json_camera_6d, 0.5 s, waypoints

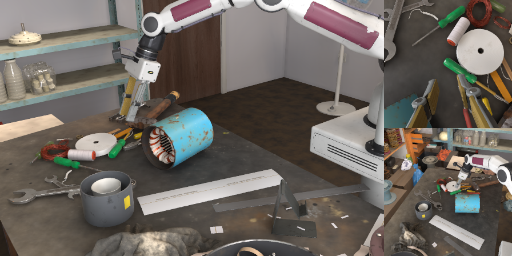R -197 -48 1294, -34 90 29, -56 -44 70, 34. Camera 610, -4 -92 -40
{"arm": {"position": [-0.197, -0.048, 1.294], "rotation": [-0.758, -0.076, -0.648, -0.559, -0.437, 0.704], "gripper": 0.034}}

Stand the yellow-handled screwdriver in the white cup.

{"arm": {"position": [-0.189, -0.041, 1.416], "rotation": [-0.728, -0.005, -0.685, -0.612, -0.445, 0.654], "gripper": 0.034}}
